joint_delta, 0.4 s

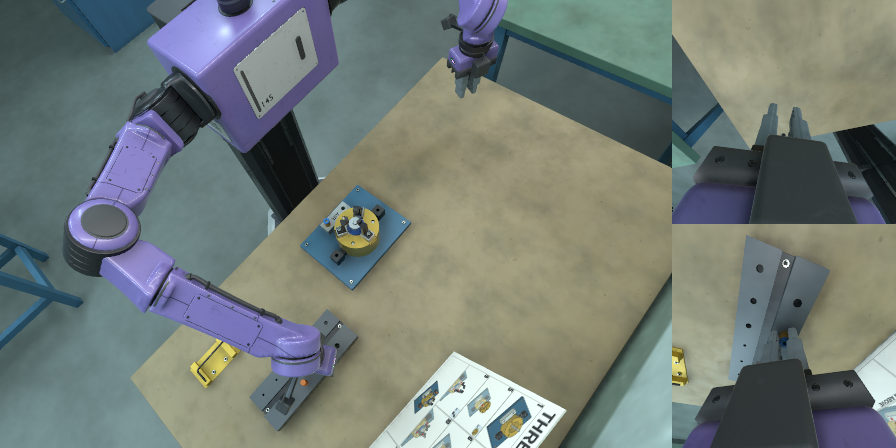R joints 121 49 29 86 -46 -67 -83, 539 -391 46, 0 0 -100, 87 49 0, 14. L joints 160 53 9 126 -49 -70 32, 401 309 131, 0 0 -100, -46 -89 0, 20. Torso joints 790. Base. Camera 715 -342 898, -38 22 -90, 74 66 -15

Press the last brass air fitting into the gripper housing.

R564509487541513462522486 L502501498501499500500500 B500500500
